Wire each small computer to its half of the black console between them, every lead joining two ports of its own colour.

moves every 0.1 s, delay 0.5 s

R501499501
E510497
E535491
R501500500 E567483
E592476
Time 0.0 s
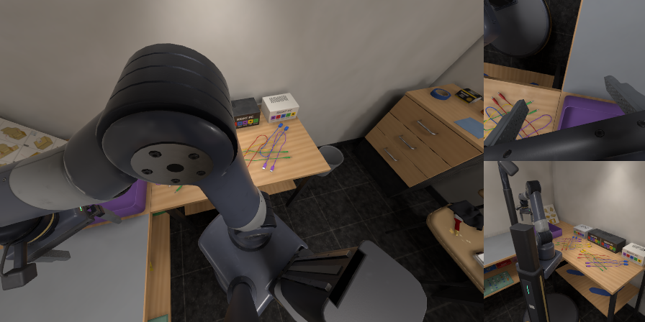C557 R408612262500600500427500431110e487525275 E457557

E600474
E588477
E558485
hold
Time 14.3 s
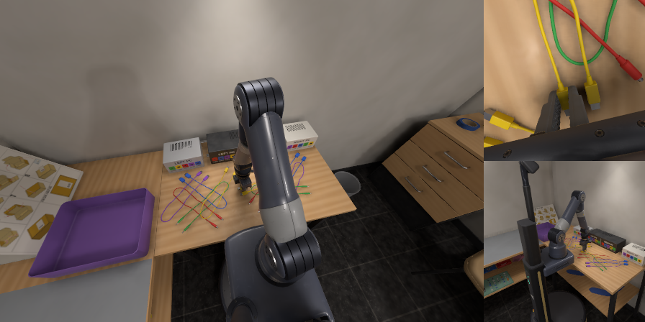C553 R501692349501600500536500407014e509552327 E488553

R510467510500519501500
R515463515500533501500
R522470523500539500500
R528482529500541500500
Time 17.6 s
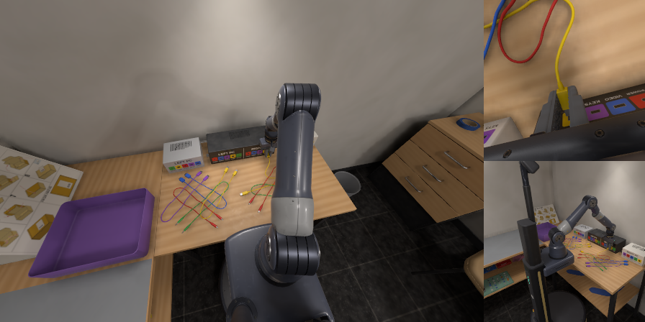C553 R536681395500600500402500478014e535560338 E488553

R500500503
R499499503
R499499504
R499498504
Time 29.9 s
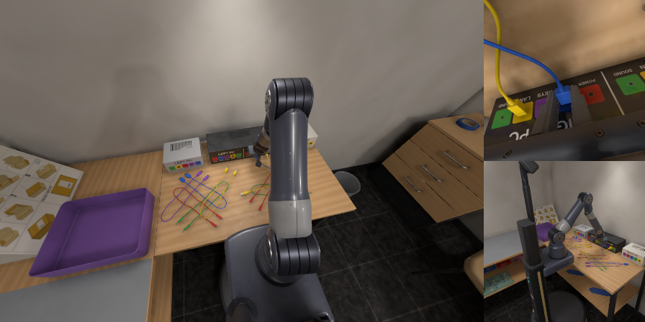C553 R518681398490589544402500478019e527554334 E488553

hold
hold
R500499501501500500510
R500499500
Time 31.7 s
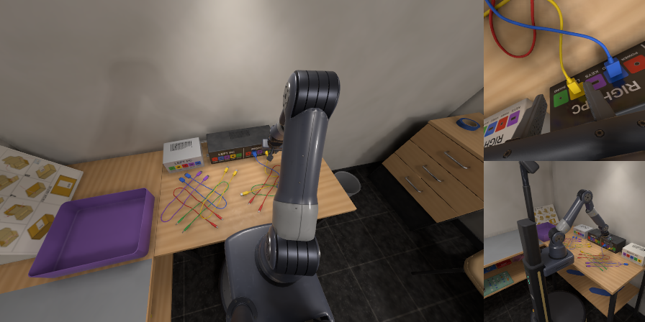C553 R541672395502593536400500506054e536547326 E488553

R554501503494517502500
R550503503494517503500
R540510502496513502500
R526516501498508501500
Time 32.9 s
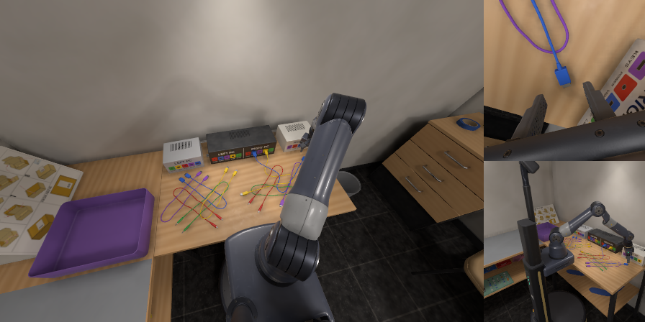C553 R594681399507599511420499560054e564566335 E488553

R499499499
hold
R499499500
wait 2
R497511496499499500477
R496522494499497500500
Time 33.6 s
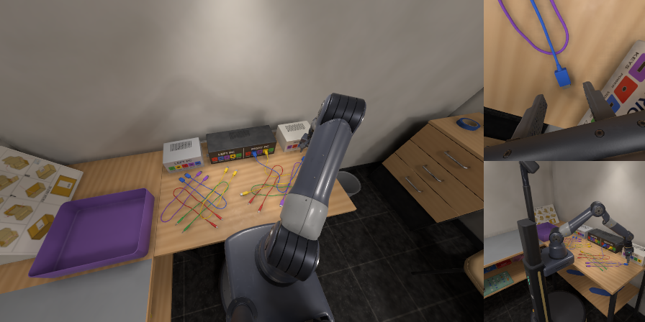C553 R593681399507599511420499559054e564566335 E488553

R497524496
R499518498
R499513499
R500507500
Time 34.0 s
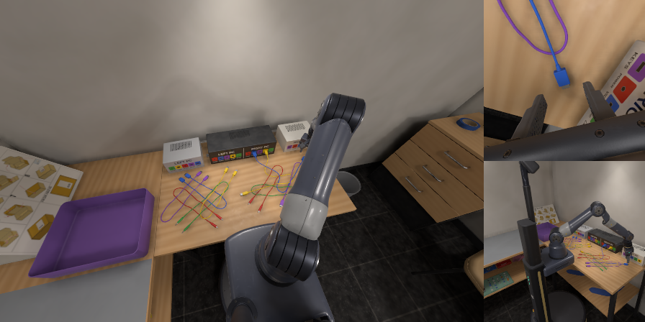C553 R593681399507599511419499559054e563566335 E488553

R500503499
R500501499
hold
R500501499499500499469
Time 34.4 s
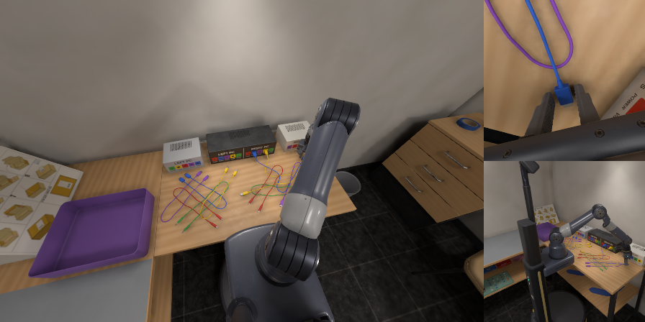C553 R592691397507599510418500557031e565571338 E488553

hold
R501501498500500500500
hold
hold
hold
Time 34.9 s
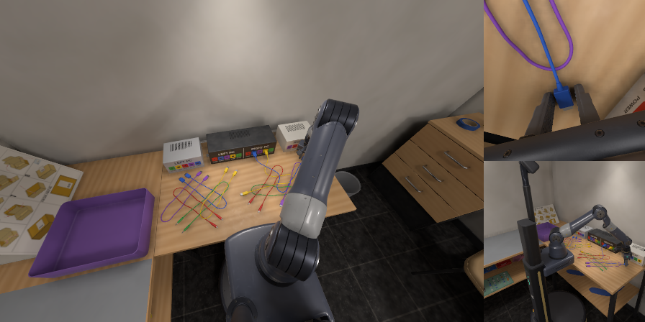C553 R592692398507599510418500557031e565572339 E488553

R500490499500499499500
R500479500500495499500
R500473502501481500500
R500475502502466500500
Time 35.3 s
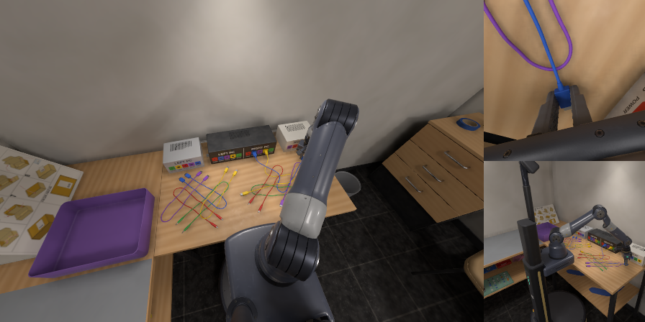C553 R592692398507599510418500557019e565572339 E488553

R499476502502459499500
R499477503502459499500
R500483508502466500500
R501491513502475501500
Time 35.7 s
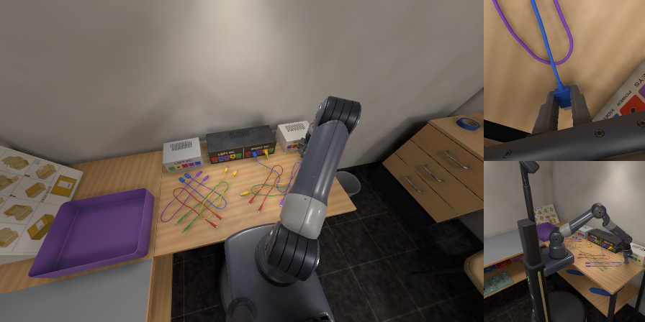C553 R592686398507599511414501551019e564569337 E488553

R500499514501486500500
R498505510
R498504505
hold
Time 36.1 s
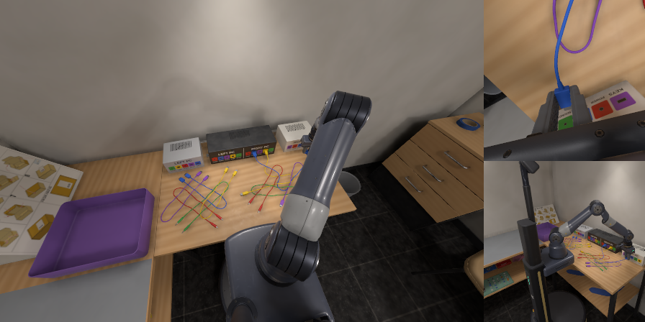C553 R592676400500599516400501495019e564563333 E488553

R500499500
hold
hold
R500501500
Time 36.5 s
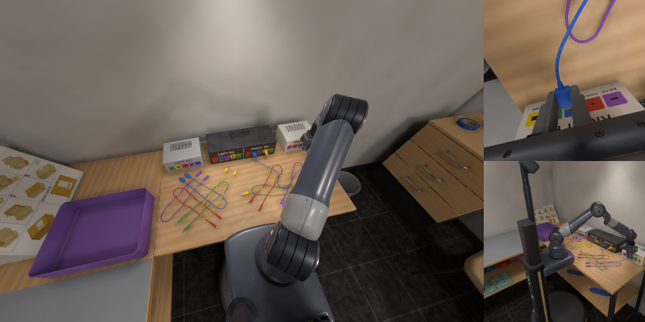C553 R591677405497599517403501478019e565566335 E488553

R499503502
R499503503
R499503502
R499503502500500501500
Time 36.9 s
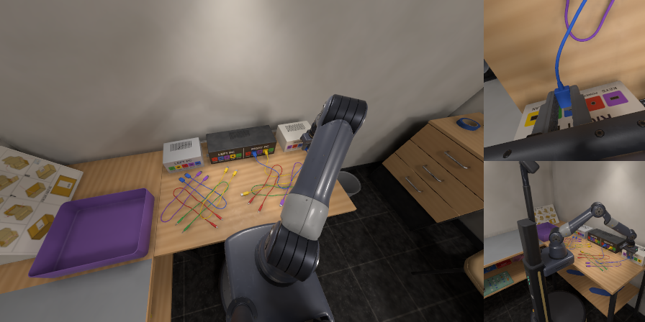C553 R591677405497599517403501478019e565567335 E488553

R498503502
R499504502
R499504503
R499503503
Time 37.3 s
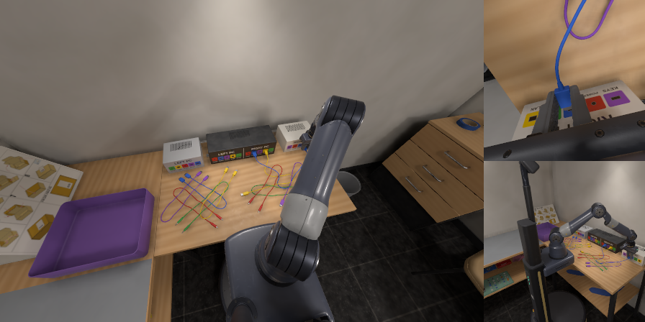C553 R591678407497599517403501478019e565568336 E488553

R498503502
R498503502
R499503502
R499501503
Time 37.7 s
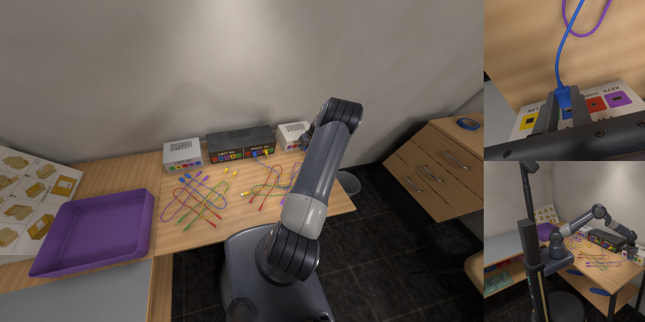C553 R591680408496599517402500478019e565570337 E488553

R498500504
R498499503
R499499503
R499499504
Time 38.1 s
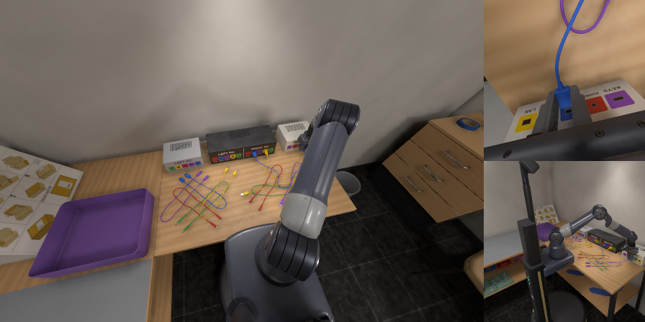C553 R590682409496599517403500478019e565572338 E488553

R499499505
R498499507
R498500508
R498500509
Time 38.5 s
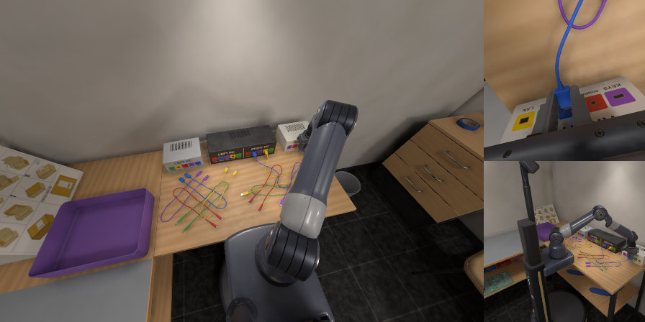C553 R589682411496599516402500478019e565573339 E488553

R498500510
R500500500501500500500
R500500500
hold
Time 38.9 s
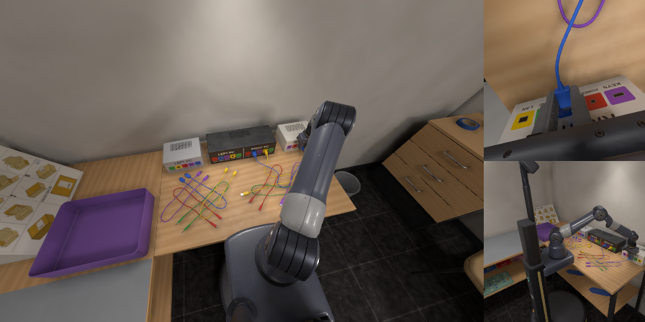C553 R589682412496599515403500478019e565574341 E488553

hold
hold
hold
R499500501502500500500
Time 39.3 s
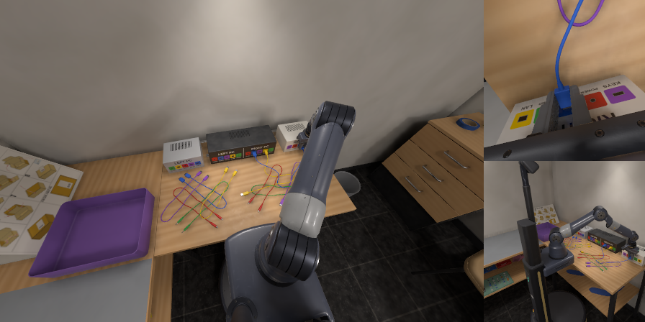C553 R589682412496599515403500478019e565575340 E488553

R499500503
R499499504
R499499505
R498499507
R498500508
R498500509
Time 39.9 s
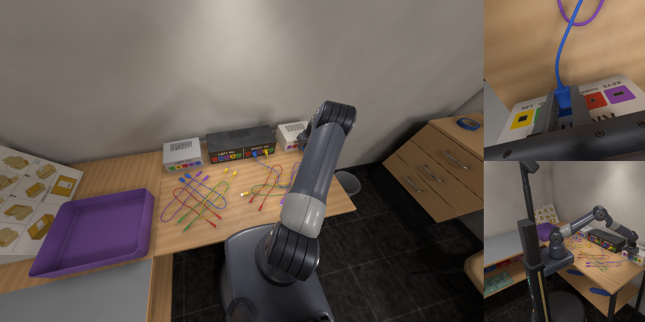C553 R589682412496599517402500478019e565574340 E488553

R498500511
R497500512
R497500513
R498500512
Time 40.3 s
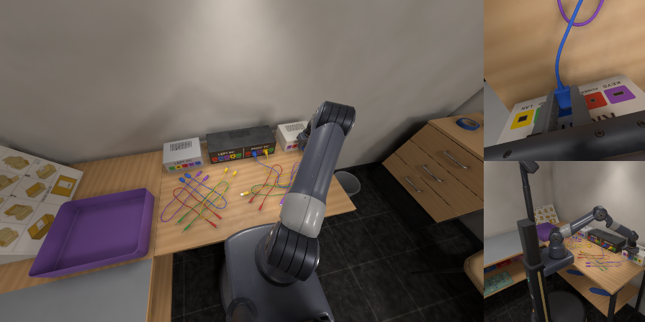C553 R589682412496599515402499478019e565575341 E488553

R497500513
R500500501501500500500
R500500500502500500500
hold
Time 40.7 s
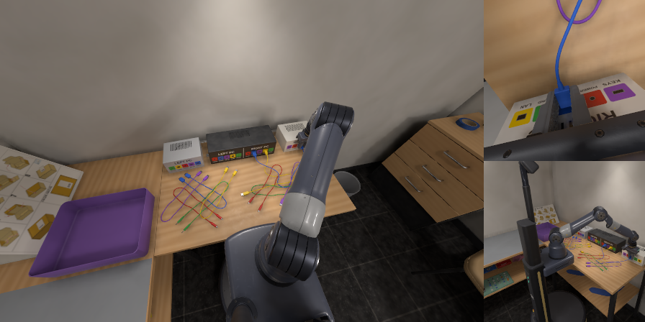C553 R589682414496599515402499478019e564576342 E488553

hold
hold
hold
R499499500501500500510
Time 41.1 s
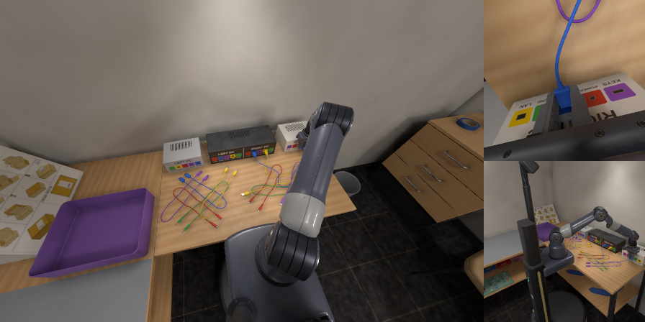C553 R589682413496599515403500478019e564576341 E488553

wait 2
R500497498
R501488496501499500500
R500479491500496500516
R494477478499487500500
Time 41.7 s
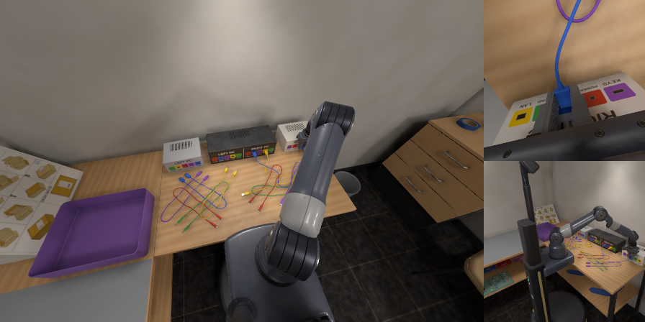C553 R589682413496599516403500478024e564575341 E488553

R486482465499477500500
R477489459499472499500
R470496458498471499500
R467499458498470499500
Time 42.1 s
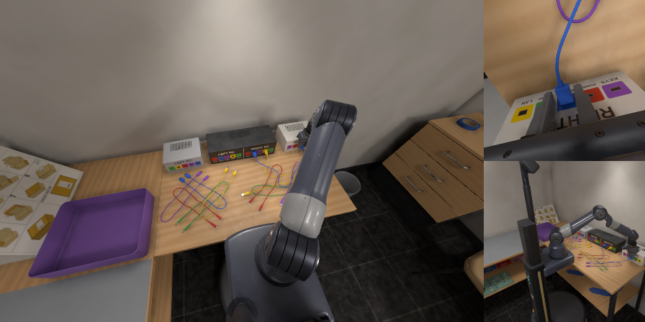C553 R589679412496599517403500476033e564573339 E488553

R467499458498470499500
R468499458498471499500
R468499457498471498500
R469499458499471498500
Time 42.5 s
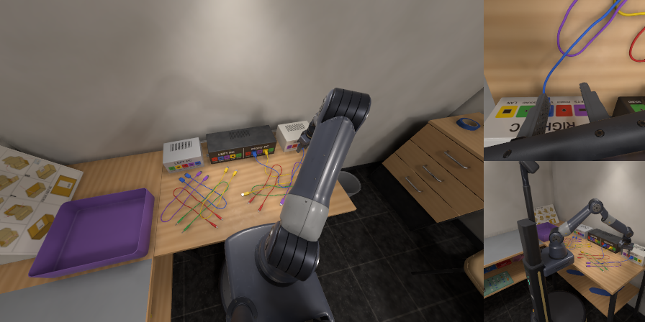C553 R582673398492599513417500445045e562561332 E488553

R468499459499471499500
R469500459499471499500
R469500459499471498500
R468500458500471498500
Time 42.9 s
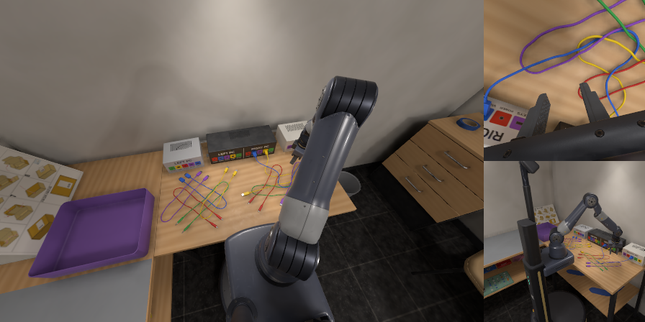C553 R567673379490599506450500414045e555551325 E488553

R468499459500471498500
R470499460500471499500
R469500459500471499500
R469500459501471499500
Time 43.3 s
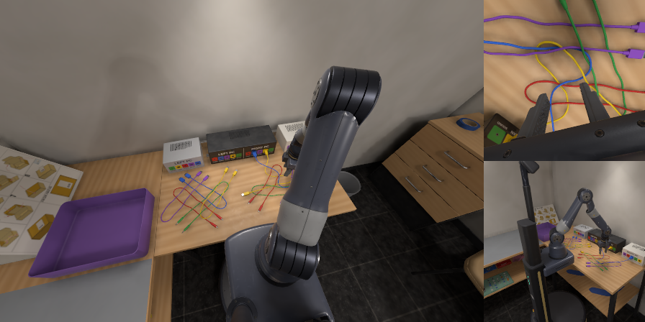C553 R554673361491600501492500400045e548543318 E488553

R469500460501471499500
R470502460501471499500
R472505464501473499500
R479511473501478499500
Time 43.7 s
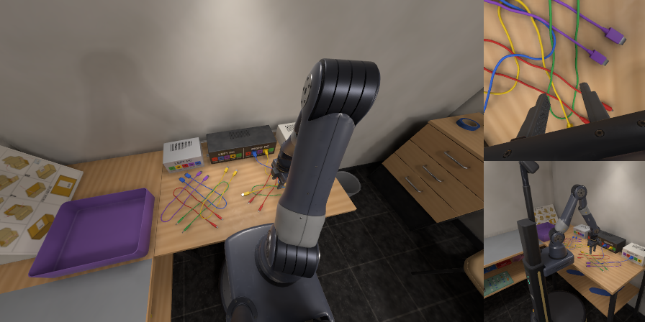C553 R540672342495600498536500407045e540537311 E488553

R489516485500484500500
R496516494500491500500
R499512498500496500500
R500507500
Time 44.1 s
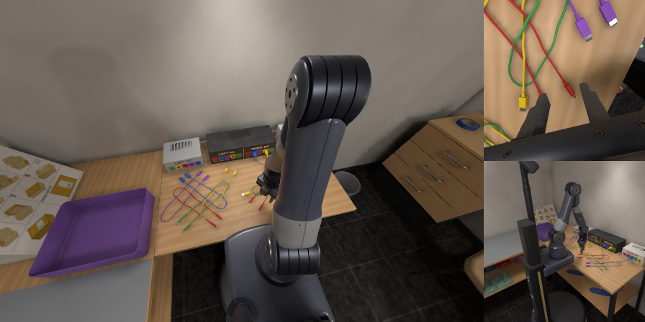C553 R527673325498600498573500432045e531533305 E488553

hold
hold
hold
hold
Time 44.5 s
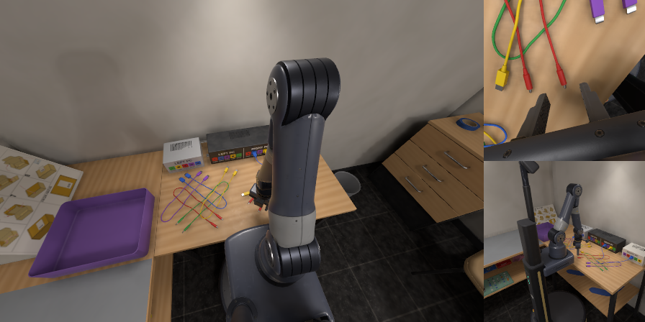C553 R522680319500600499586500449045e524536310 E488553

hold
R501500500
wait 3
R503511504501502500476
R504522508
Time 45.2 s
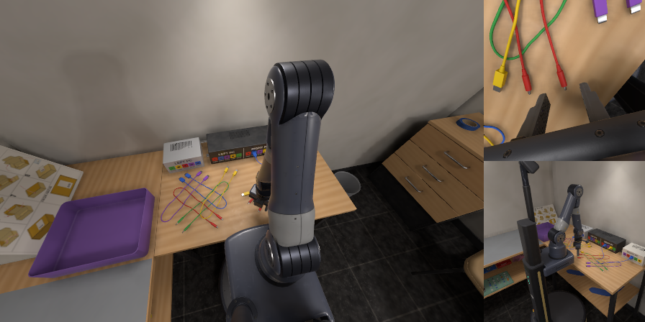C553 R522681319499600499586500449045e524538313 E488553

R503524506501502500500
R502520502
R501513500
R500508500
R500503499500500500500
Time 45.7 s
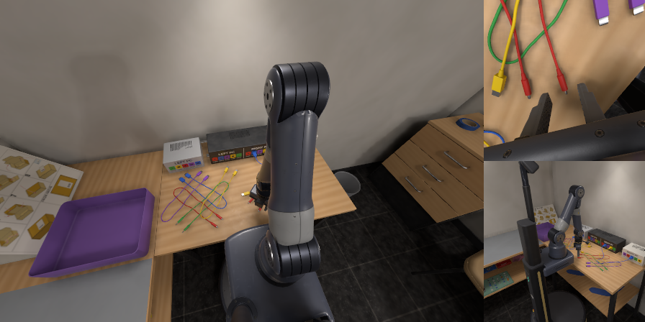C553 R523684320499600499585500448034e524540316 E488553

hold
R501501500
hold
R500500500500500500479
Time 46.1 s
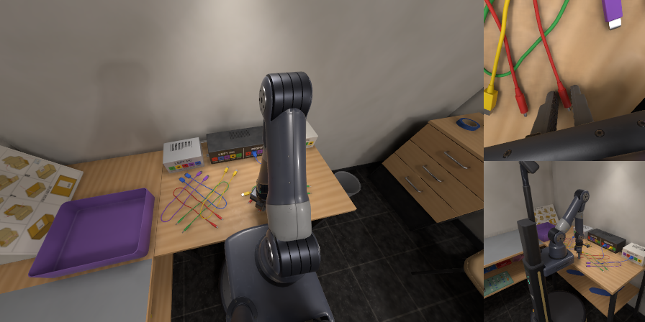C553 R523692321500600500585500447021e523549327 E488553

hold
hold
hold
hold
hold
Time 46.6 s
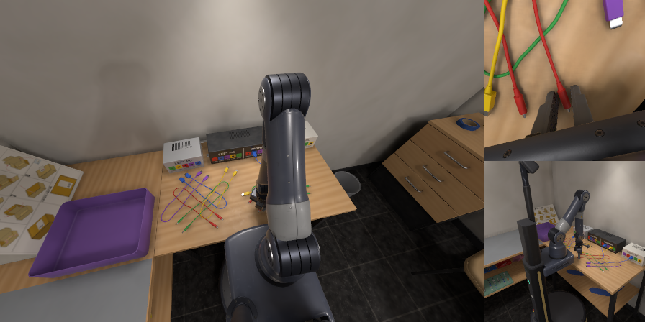C553 R523692321500600500585500447021e523550328 E488553

hold
hold
hold
hold
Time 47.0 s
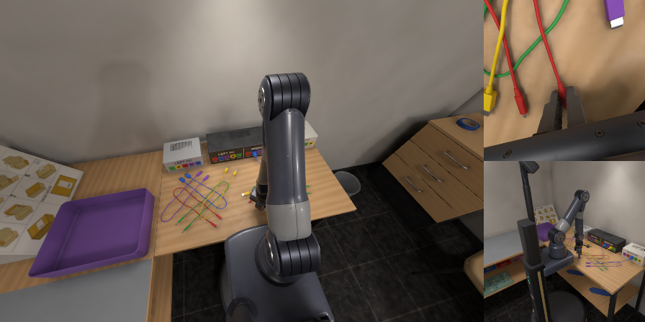C553 R523692321500600500585500447010e523549328 E488553

hold
R500501499
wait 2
R502490501
R504478505500503500500
R509466510500514500500
R513462516500526500500
R520469526499531500500
R527480536499533500500
R531491541500534500500
R531498540500533500500
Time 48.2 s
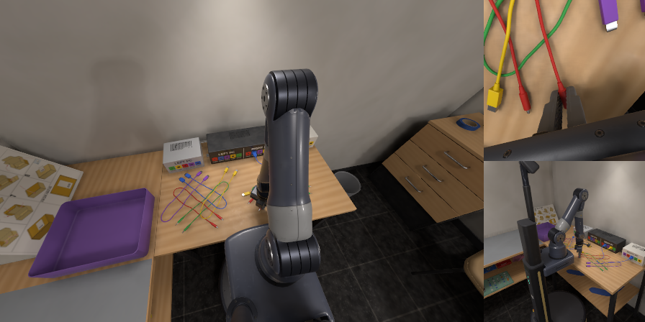C553 R524688322500600500584500445010e524544322 E488553

R532500541500533500500
R531500541500532500500
R531500541501532500500
R530500540501532500500
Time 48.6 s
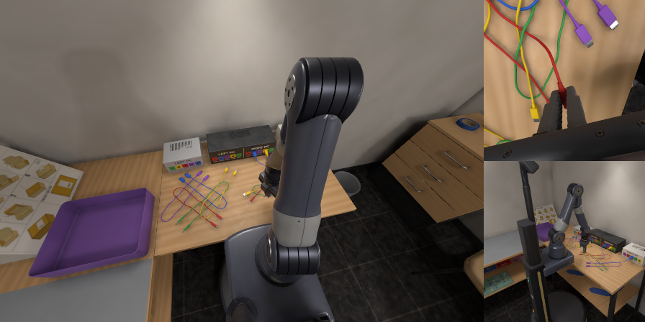C553 R532674334499600499552500414010e533535309 E488553

R531500541501533500500
R531500541501533500500
R531500540501533500500
R531500540501533500500
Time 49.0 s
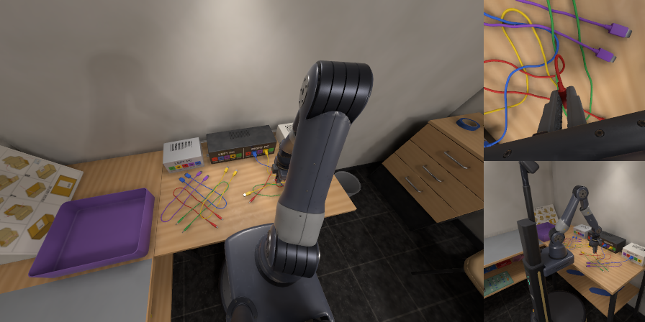C553 R546674352498600499503499400010e541540315 E488553

R531499540501532500500
R530499541501532500500
R530501541501533500500
R528503539501531500500
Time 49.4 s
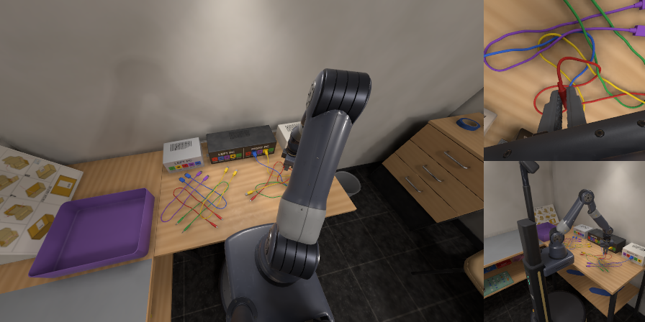C553 R559674371498600501454500411010e548546323 E488553

R521507532501523500500
R512510524501514500500
R504511514
R500509508
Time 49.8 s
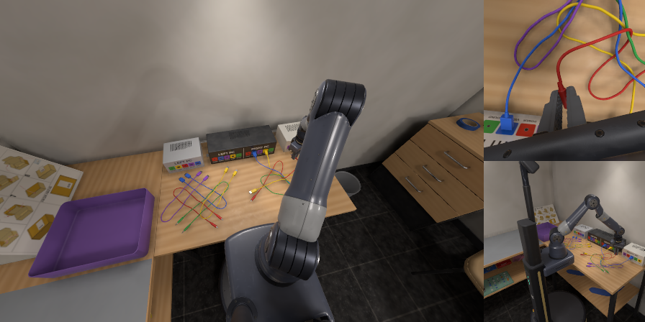C553 R573674389498600503417500444010e555556331 E488553

R499505503
hold
hold
hold
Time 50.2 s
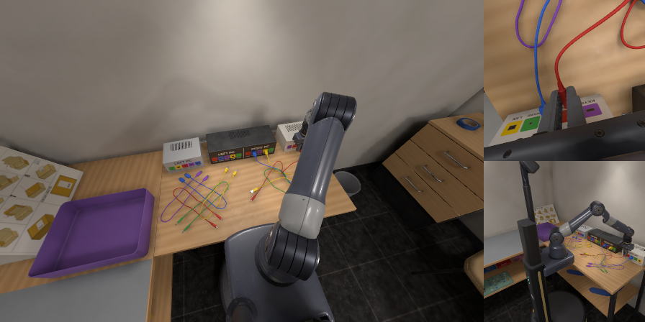C553 R582677403499600504403500476010e559567338 E488553

hold
R500498499
hold
hold
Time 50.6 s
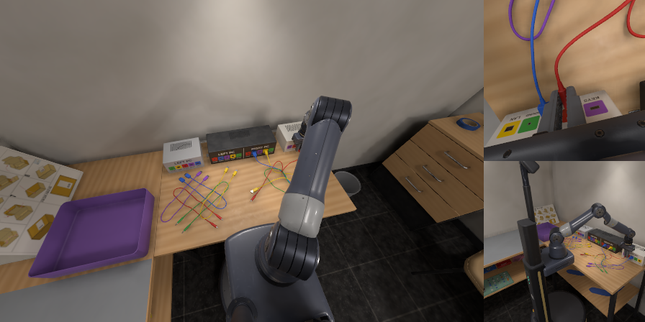C553 R582680406499600504403500477010e560570340 E488553

hold
hold
hold
R499500500
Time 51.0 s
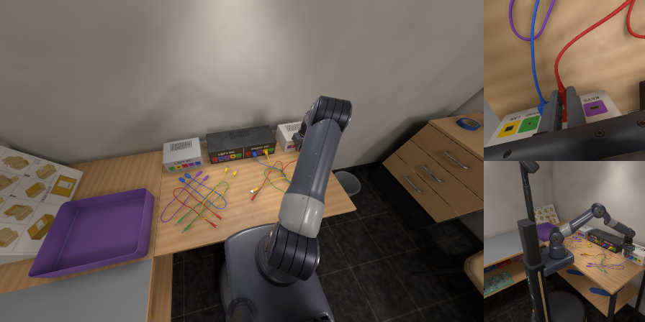C553 R582680406499600504403500477010e560570340 E488553

R499502501
R499503502500501500500
R499504502
R498504501
R499504501
